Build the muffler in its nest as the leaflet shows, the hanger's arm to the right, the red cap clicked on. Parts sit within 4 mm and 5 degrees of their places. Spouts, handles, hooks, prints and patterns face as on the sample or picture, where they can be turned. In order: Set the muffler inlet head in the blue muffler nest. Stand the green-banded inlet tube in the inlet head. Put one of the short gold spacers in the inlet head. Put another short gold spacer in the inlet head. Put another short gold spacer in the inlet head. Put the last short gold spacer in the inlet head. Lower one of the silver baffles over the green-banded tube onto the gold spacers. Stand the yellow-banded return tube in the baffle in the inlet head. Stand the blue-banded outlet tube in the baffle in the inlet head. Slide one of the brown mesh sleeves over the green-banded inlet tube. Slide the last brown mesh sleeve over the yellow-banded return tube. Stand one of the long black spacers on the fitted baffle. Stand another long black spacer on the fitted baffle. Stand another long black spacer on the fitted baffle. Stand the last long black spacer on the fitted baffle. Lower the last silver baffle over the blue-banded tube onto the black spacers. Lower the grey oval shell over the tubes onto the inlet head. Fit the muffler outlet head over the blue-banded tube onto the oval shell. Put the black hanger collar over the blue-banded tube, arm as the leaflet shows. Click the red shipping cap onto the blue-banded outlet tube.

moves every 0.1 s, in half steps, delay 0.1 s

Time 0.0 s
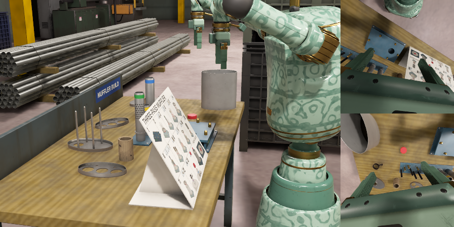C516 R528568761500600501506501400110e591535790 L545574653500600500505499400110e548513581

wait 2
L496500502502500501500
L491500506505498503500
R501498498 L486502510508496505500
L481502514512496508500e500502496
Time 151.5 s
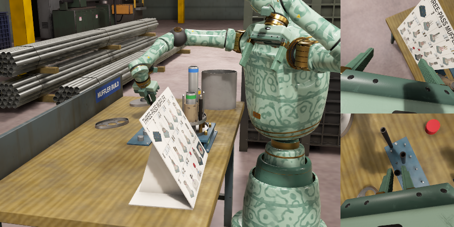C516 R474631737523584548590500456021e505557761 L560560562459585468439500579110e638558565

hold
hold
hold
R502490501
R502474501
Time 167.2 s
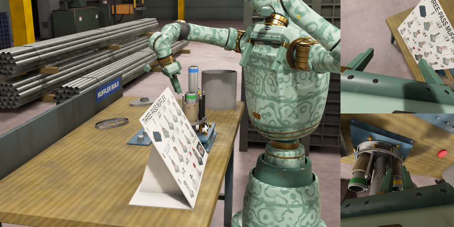C516 R503605682530595511468499595020e506547746 L560560562459585468439500579110e638558565

R469502597489490528500
R470502599489490528500
R472502599490490527500
R473502597490490527500
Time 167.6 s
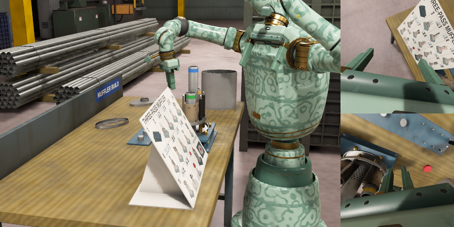C516 R496605702509600504461500592020e508545771 L560560562459585468439500579110e638558565

R473504597488488526500
R475508595487484525500
R477512592487482525500
R477516592487484525500
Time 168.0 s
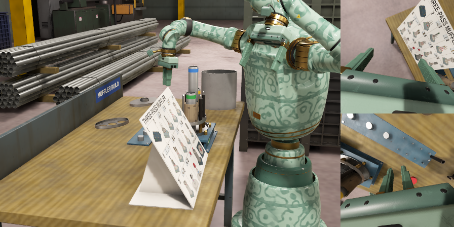C516 R490606723490599494452500588020e517548795 L560560562459585468439500579110e638558565

R477518595487488525500
R477520595486490526500
R478520590483490527500
R478522590481488526500
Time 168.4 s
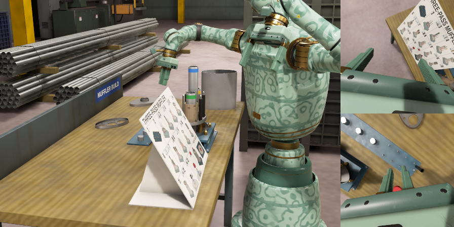C516 R485610743473594482443500582020e535557817 L560560562459585468439500579110e638558565

R482522576482490524500
R488522556485492519500
R493516529491496513500
R497506512
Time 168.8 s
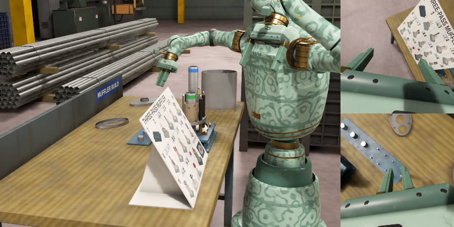C516 R481615758459585467437500578020e554565828 L560560562459585468439500579110e638558565

R501502503499500502500
hold
hold
R500508500500500500504
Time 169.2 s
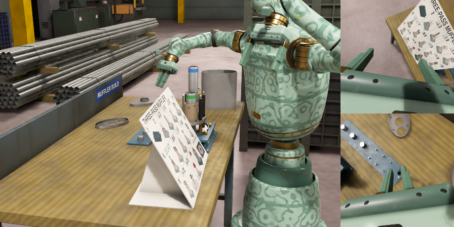C516 R480616760457583465437499577020e557566829 L560560562459585468439500579110e638558565

R500516500
R501522498501500498500
R501522498
R502526501
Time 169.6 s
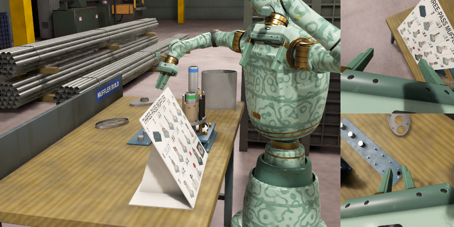C516 R480619760457584466436499577024e556566829 L560560562459585468439500579110e638558565

R502528501
R502534501
R500538500
R500534500
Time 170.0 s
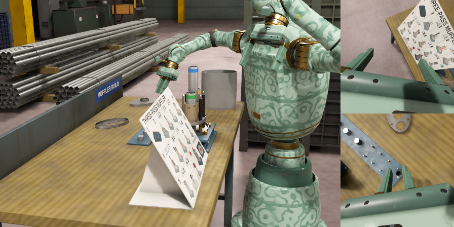C516 R480626760458584466436499577024e555566828 L560560562459585468439500579110e638558565

R500526500
R502514501
hold
hold
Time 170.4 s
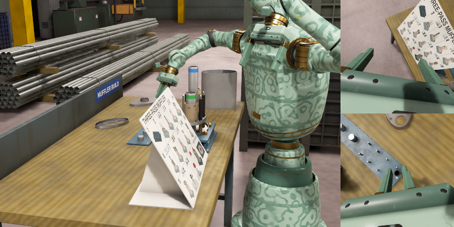C516 R480632760458584466436499577024e554566828 L560560562459585468439500579110e638558565

hold
R500498500500500500486
hold
hold
hold
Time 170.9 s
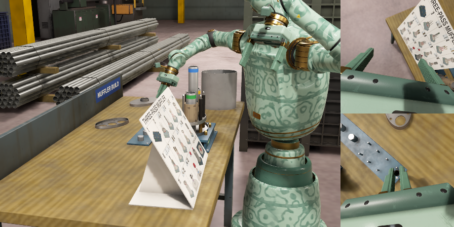C516 R480632760458584466436499577013e554566828 L560560562459585468439500579110e638558565

R502488501500500500497
R502472501500500500506
R503460495500496500500
R504454486500490500500
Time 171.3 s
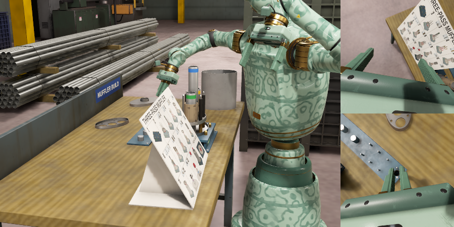C516 R481628760458584466436499577013e555566828 L560560562459585468439500579110e638558565

R508448469500480500500
R513442442500468500500
R519436422500460500500
R521438416498460499500
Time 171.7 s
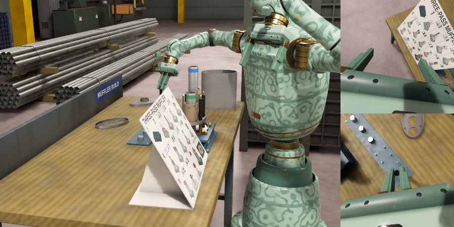C516 R483616751465584459424499564013e553565827 L560560562459585468439500579110e638558565

R523438412498460499500e445476474
R523438412500462500500e442468468
R524438411499462502500e439462461
R526442412498460499500e440462457
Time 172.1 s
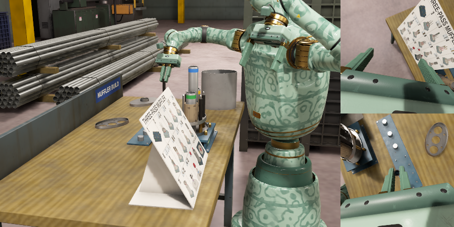C516 R488603732478584451408499540013e541560821 L560560562459585468439500579110e638557565

R524442414498460499500e442462449
R523442412498458499500e441462443
R527444410499456502500e443460433
R528446411499454502500e445462427
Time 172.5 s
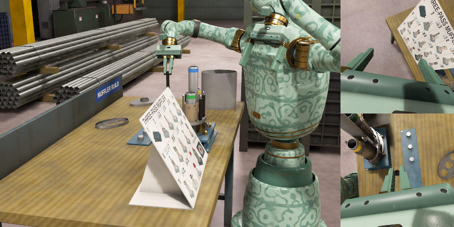C516 R493591713495584446400500510013e528551810 L560560562459585468439500579110e638558565

R526446412497456501500e451462424
R527446413498458499500
R527448413500460500500
R527450410499460502500
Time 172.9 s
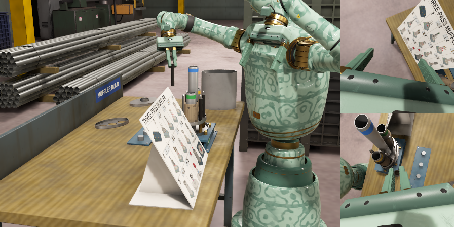C516 R499580694512584448403500477013e518543794 L560560562459585468439501579110e638558565

R528458409497458501500
R529468407498456499500
R530484408498456499500
R529506410499456502500
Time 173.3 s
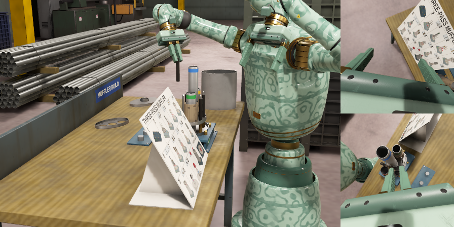C516 R505572674528584454415500448013e510537772 L560560562459585468439501579110e638558565

R524524430499462502500
R515532455499472502500
R507526478497484501500
R504514493
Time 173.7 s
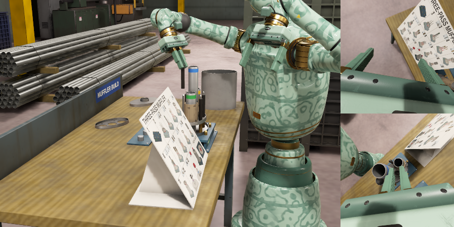C516 R509577661539584462431500428013e508539752 L560560562459585468439500579110e638558565

R502502501
hold
hold
R499508502502500501500
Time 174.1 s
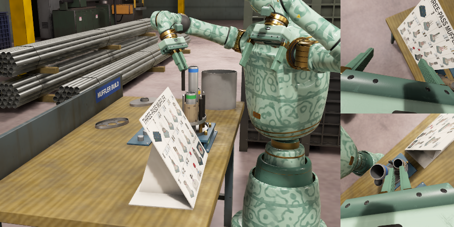C516 R510578660539584462432499427013e508540751 L560560562459585468439500579110e638558565

R501518503
R502524501
R500524500501500498500
R499528502
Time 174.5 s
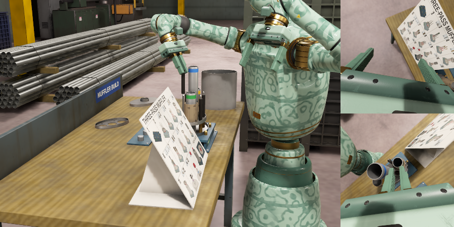C516 R510582660539584463432499427013e507541751 L560560562459585468439500579110e638558565

R499536502
R501550503499500497500
R500558500e494526501
R500564500
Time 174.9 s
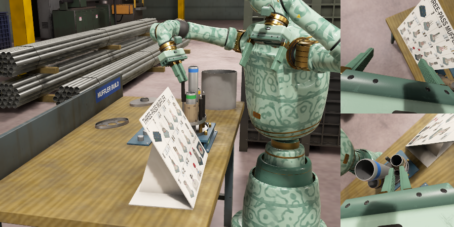C516 R509591661540584463432501427013e506546751 L560560562459585468439500579110e638558565

R502564501
R501560503
R500552500
R500538500501500503500
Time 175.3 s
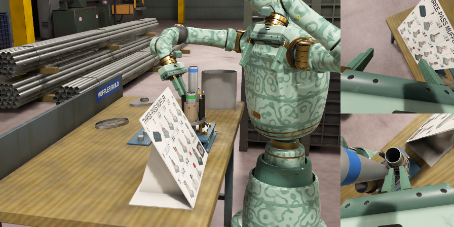C516 R509605660540584463432501427013e505553751 L560560562459585468439500579110e638558565

R502526501
hold
R502502501
R500500500499500502500
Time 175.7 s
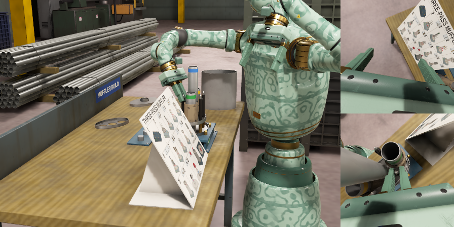C516 R509609660540584463432500427013e505556751 L560560562459585468439500579110e638558565

hold
hold
R502500501500500500510
R502500501500500500507
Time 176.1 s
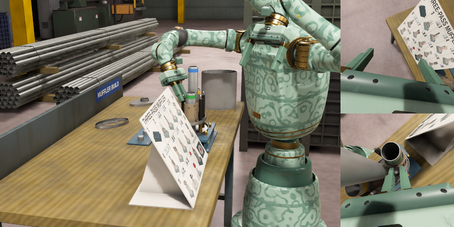C516 R509610660539584463432500427016e505556751 L560560562459585468439500579110e638558565

R499496502
R493480507
R486464515
R480456520500502500500
